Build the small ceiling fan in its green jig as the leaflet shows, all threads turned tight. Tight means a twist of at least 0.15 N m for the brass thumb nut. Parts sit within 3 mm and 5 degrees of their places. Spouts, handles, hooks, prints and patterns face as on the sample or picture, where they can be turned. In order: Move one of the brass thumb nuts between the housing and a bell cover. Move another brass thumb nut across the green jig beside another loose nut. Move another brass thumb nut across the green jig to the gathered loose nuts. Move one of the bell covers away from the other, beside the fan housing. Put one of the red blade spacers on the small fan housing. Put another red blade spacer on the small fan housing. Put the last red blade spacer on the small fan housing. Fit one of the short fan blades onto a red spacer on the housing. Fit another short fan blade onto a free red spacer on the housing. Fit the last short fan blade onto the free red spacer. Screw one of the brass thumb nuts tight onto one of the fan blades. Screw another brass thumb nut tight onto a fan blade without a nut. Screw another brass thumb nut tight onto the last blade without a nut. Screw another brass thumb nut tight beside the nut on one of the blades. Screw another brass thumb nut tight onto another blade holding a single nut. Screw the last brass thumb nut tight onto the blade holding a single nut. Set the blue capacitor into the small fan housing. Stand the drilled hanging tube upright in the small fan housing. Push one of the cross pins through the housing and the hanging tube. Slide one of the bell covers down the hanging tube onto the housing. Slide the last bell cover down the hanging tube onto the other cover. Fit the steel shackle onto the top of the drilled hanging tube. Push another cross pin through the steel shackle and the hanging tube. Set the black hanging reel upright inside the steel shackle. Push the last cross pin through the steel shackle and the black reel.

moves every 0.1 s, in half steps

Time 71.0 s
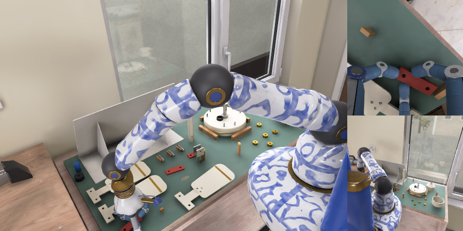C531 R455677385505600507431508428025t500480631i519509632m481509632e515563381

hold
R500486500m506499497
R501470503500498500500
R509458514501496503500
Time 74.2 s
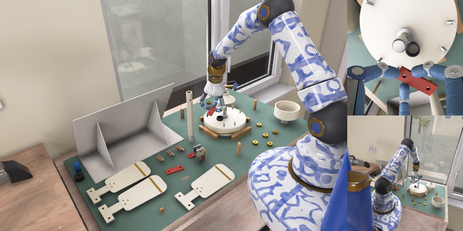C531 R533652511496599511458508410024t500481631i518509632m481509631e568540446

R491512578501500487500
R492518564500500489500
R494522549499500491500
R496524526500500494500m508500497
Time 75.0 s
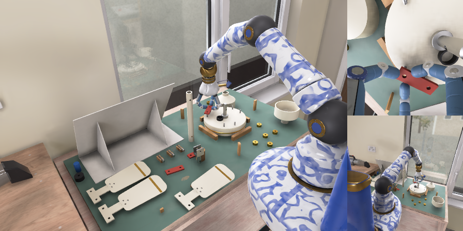C531 R531658524504599510459511410024t500481631i518509632m481510632e561555456

hold
Ri494498497m507498497
Rm507499497
R502500501499500502500
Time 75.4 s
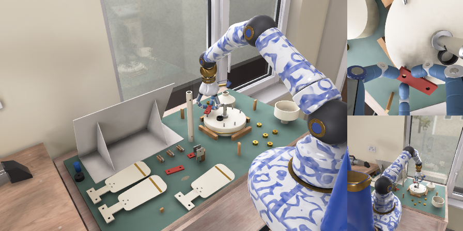C531 R531658524504599510459511410024t500481631i518509631m481509632e562555456

R504502501499500504500
R504506501
R500510500
R500512500
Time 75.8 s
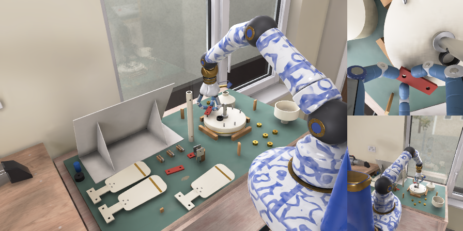C531 R532660524502600509458510410024t500481631i518509631m481509632e562556457

R500512500
R500510500
R500510500
R500512500
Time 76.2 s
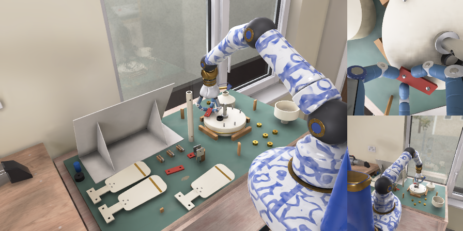C531 R532662524503600509458510410024t500481631i518509631m481509632e562557457

R500512500
R500510500
R500508500
R500506500
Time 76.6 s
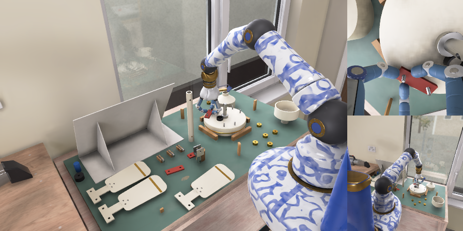C531 R532664524503600509458510410024t500481631i518509631m481509632e562558458

hold
R500500500m507500497
hold
hold
Rm507499497
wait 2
Ri497499499m504500499
R500498500t500501500i499500500m501500500
Rt500499500i501500500m499500500
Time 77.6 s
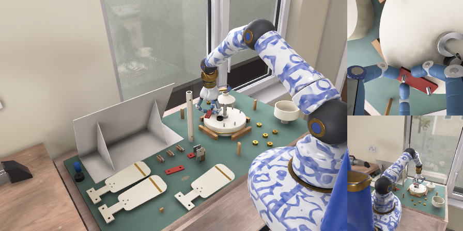C531 R532664524502600509458510410024t500481631i519509632m481510632e562558458

Rt500498500i502501500m498501500
Rt500497500i503501500m497501500
Rt500495500i503502500m497502500
Rt500495501i502503500m498502500
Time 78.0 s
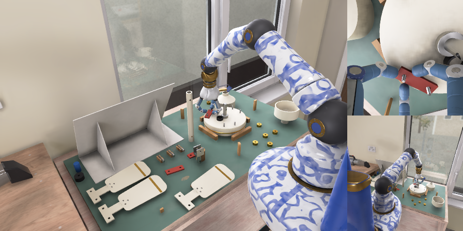C531 R532664524502600509458510410030t500478631i521510632m479511632e562558458

Rm499502500
Ri501502501
Rt500499501m499501501
Ri501501501
R500498500
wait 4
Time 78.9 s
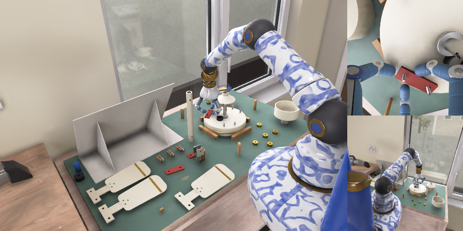C531 R531664524502600509458510410036t500474632i523513633m477513633e562558458

R501482498
R501464498500502500500
R498454493499508502500
R495450485499516504500
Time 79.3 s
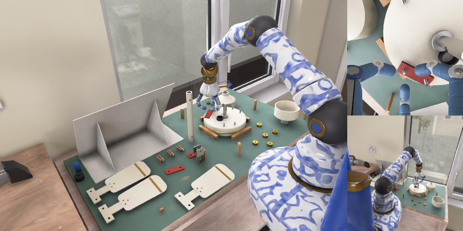C531 R532659524502600509457510410036t500474632i523513633m477513633e563555456

R489438472499526504500
R484426459500532504500
R479420449498534506500
R477416444497536507500
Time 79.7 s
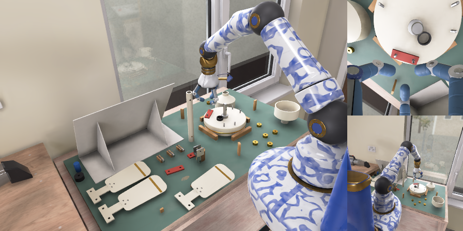C531 R528643516500600509438507422036t500474632i523513633m477513633e563543447

R476416441498536506500
R475418439496534505500
R472418435496534505500
R470422433496534505500
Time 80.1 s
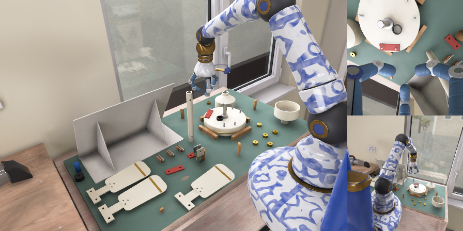C531 R523626503497600508419503441036t500474632i523513633m477513633e564531434

R466430427496534505500
R461438423496536505500
R456458421496536505500
R451478416494536504500
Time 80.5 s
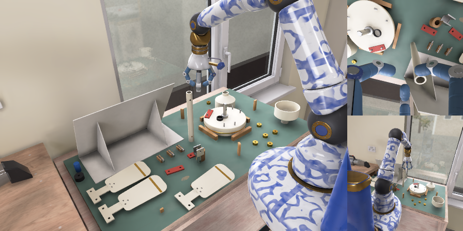C531 R515613486495600507407498464036t500474632i523513633m477513633e565524422

R448502418494536504500
R449522422494538504500
R451544427494536504500
R454562431493536502500
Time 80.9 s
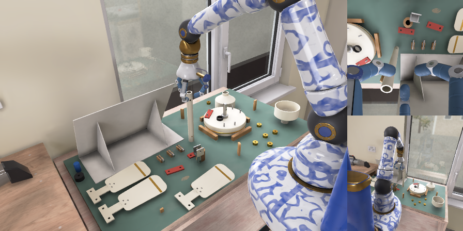C531 R504617470494600505401494490036t500474632i523513633m477513633e562523416

R457572434493536502500
R459576439495536502500
R461578442495536502500
R460580444494534504500
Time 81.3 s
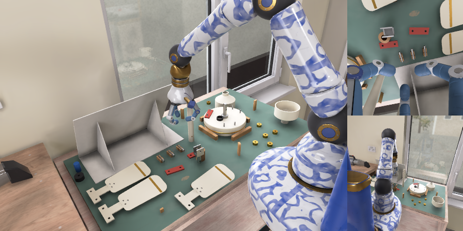C531 R494633456494600502402493517036t500474632i523513633m477513633e554526415

R461584446494534504500
R463584447495534502500e443534491
R466580450493534502500
R470574456493534502500
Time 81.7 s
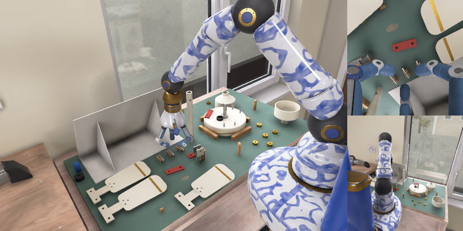C531 R486651445492600500409493542036t500474632i523513633m477513633e542534414

R476560467496530500500
R482550474497526501500
R488542482497520501500
R492536488497516501500
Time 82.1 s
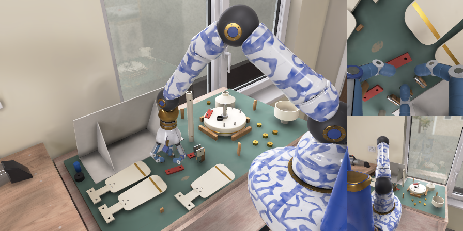C531 R482663439492600498420495559036t500474632i523513633m477513633e534540413

R496530494497508501500
R500524496
R500514500499500502500
hold
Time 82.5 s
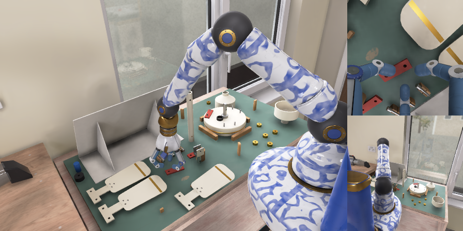C531 R481668438491600497422495562036t500474632i523513633m477513633e532543414

hold
hold
R500510500
R500524500
